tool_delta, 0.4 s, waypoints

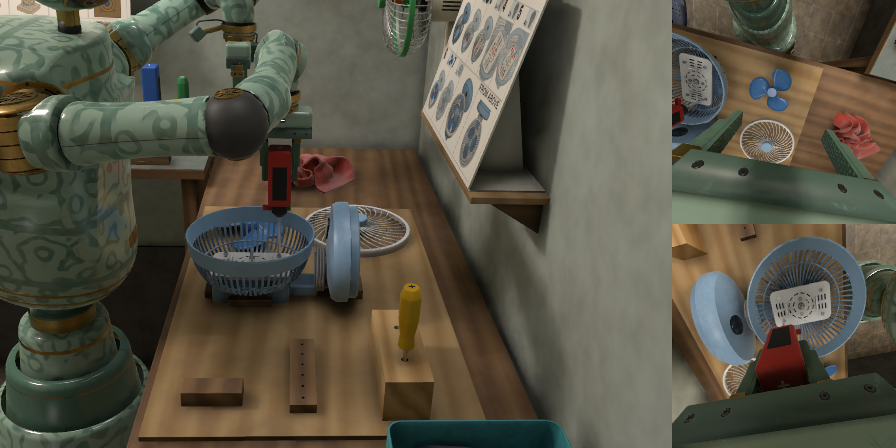R -85 461 1181, 0 100 -1, -100 0 -7, 42. L -183 390 1421, 0 100 0, -6 0 100, 110. Base. Camera 700, 2 43 90, 100 -4 0

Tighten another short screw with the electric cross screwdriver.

R500500506500499500490 L499500500 B500500500
